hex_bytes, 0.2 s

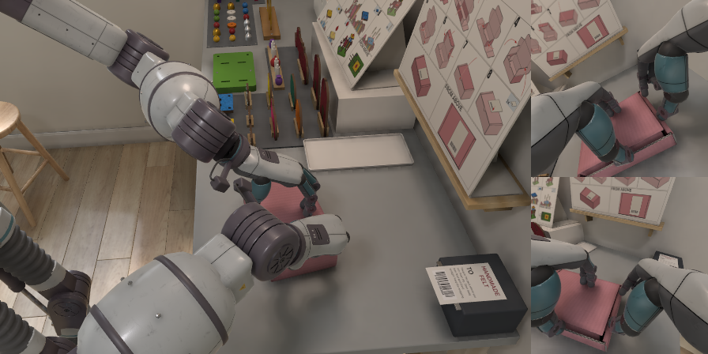R 62 691 562, -11 90 41, 96 0 26, 33, tips 21 21 153, 22 95 155, 8 54 90. L 17 687 649, 6 100 -1, -96 6 -28, 83, tips 21 -6 154, 30 -108 155, 6 -110 155. Base. Camera 775, -2 67 74, 100 2 0

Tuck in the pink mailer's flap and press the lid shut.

7EE7FB8258117FA80DBBF8008008008008008008008008007F188A7FC8167CE83860C8008008008017EE7FA8007EC804800800800
